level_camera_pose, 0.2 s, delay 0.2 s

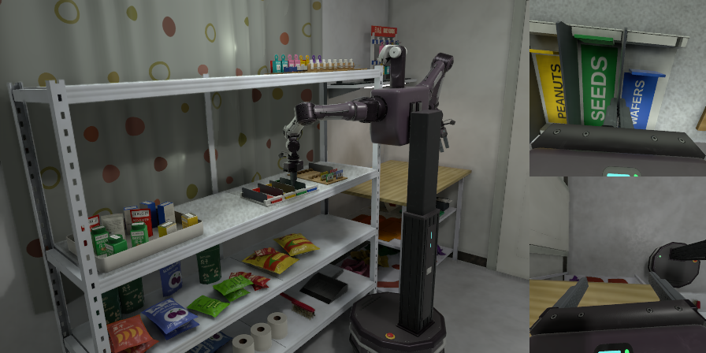R 1091 506 2404, 26 95 -16, -62 4 -79, 110. L 130 590 2067, -1 100 -1, 77 1 64, 3. Base. Camera 633, -1 26 97, 100 5 0
R773626851526595484438504421110 L533648767499600499577501564003 B500500500

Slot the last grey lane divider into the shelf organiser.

L533648767500600499577500564013
